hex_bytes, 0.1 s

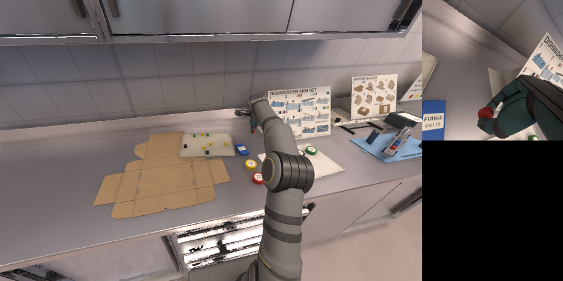R 212 424 641, 0 100 0, 46 0 89, 7, tips 13 25 104, 13 52 105, 5 38 53. Base. Camera 565, 0 61 80, 100 0 0

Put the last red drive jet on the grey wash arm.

7DB80D7E8800800800FFF800800800800800800800800800800800800
